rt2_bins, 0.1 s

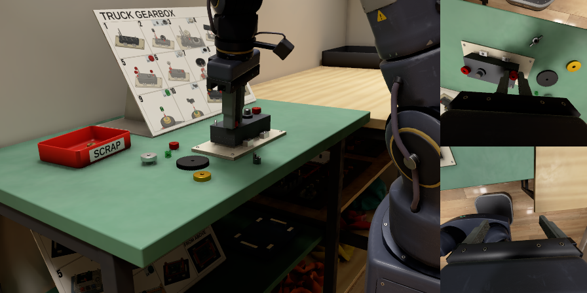R 266 -276 218, 0 0 -100, 0 -100 0, 110. L 446 85 66, 16 -13 -98, -13 98 -15, 19. Camera -22 703 263, 60 -74 -31, -78 -62 -3

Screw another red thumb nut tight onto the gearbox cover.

0 128 128 128 128 128 128 0 128 128 128 136 123 85 226
